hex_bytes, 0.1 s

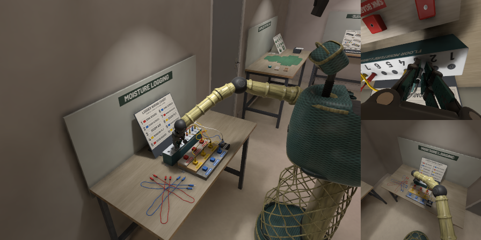R -77 1035 1368, -18 92 35, -90 -1 -43, 11. Base. Camera 1166, -2 52 86, 100 5 0

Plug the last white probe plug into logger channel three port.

8067FE81C8077FD801FFF800800800
